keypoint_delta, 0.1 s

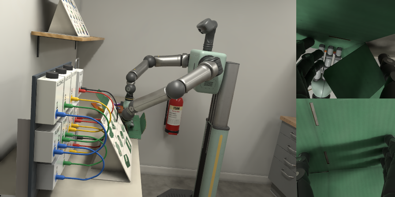R -85 583 1883, -1 100 -1, 3 -1 -100, 126, tips 0 -75 145, 23 73 146, 0 74 147, -23 74 147. L -102 571 1731, -17 56 81, -96 7 -25, 100, tips 0 70 145, 23 -60 145, 0 -48 147, -23 -48 147. Base. Camera 1451, 3 21 98, 99 -13 0

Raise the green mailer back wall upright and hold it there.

R505513502503500492501500509t500511504i500491503m500495501r500497501 L506509499511496501481506493t500485502i500508502m500504500r500504500 B500500500
